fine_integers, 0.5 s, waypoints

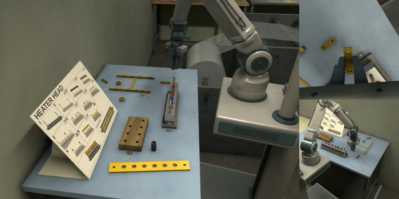R 424 -189 130, 1 -1 -100, -92 40 -1, 14. Base. Camera 162 1023 702, 27 -80 -54, -95 -32 -1
42423,-18889,13037,-17217,26244,-159,1371,0,0,0

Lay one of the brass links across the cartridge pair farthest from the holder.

40251,-7484,16787,-22807,21551,-90,8,0,1,-1
